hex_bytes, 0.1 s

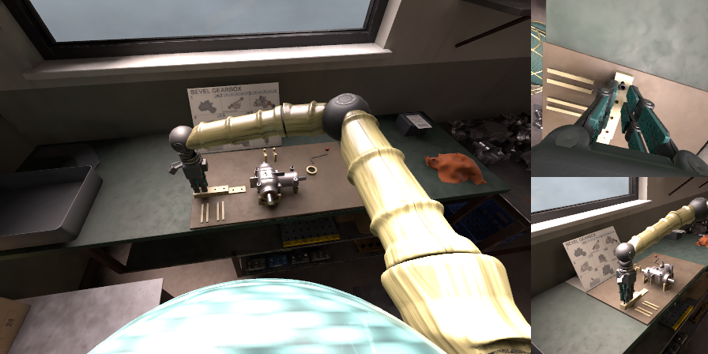R -258 667 536, 0 100 -1, -14 1 99, 17. Base. Head -2 49. Camera 735, 0 75 66, 100 0 0

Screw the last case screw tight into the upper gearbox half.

800800800800800800FEF800800800800800
